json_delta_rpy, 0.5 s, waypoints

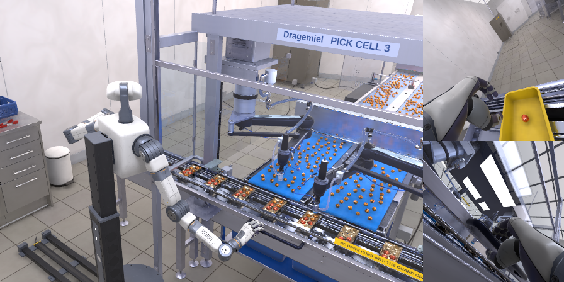R 449 -634 32, 94 -13 -31, 33 10 94, 26, tips 16 32 123, 22 71 125, 4 75 125, -13 80 122, -28 71 110. L 342 732 159, 24 20 -95, -72 -61 -31, 36, tips 15 -21 124, 24 -72 125, 6 -73 126, -10 -40 66, -22 -39 60. Base. Camera -728 -1672 1242, 57 70 -42, 79 -62 4

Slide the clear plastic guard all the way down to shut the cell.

{"right": {"position": {"x": -29.3, "y": 5.4, "z": 17.7}, "rotation": {"roll": 0.4, "pitch": -0.2, "yaw": 0.2}, "grip": 0.64, "thumb": {"thumb_x": -0.5, "thumb_y": -22.8, "thumb_z": 1.9}, "index": {"index_x": -1.1, "index_y": 14.2, "index_z": -0.1}, "middle": {"middle_x": 0.0, "middle_y": 10.9, "middle_z": -0.7}, "ring": {"ring_x": 0.2, "ring_y": 5.3, "ring_z": -1.0}, "little": {"little_x": 0.5, "little_y": 17.2, "little_z": -0.6}}, "left": {"position": {"x": -0.1, "y": 0.6, "z": -0.7}, "thumb": {"thumb_x": 0.1, "thumb_y": 0.0, "thumb_z": 0.0}, "index": {"index_x": 0.0, "index_y": -0.6, "index_z": 0.0}, "middle": {"middle_x": 0.9, "middle_y": 0.0, "middle_z": -0.1}, "ring": {"ring_x": 0.0, "ring_y": 0.0, "ring_z": -0.1}, "little": {"little_x": 0.6, "little_y": -0.1, "little_z": -1.3}}}
